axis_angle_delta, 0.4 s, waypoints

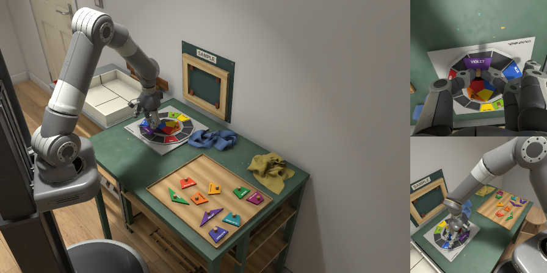R 436 336 83, 0 1 -100, -24 97 1, 8, tips 0 -18 175, 30 106 172, 0 14 176, -30 102 174. Camera 187 -997 1009, 29 75 -60, 94 -35 2

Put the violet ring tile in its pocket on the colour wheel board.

position: -0.5 0.9 -2.5; rotation: 0.06 0.00 1.00 6.1; gripper: 0.0; thumb: 0.0 0.8 -0.3; index: 0.0 0.3 -0.2; middle: 0.0 -1.4 -0.6; ring: 0.0 0.6 -0.5
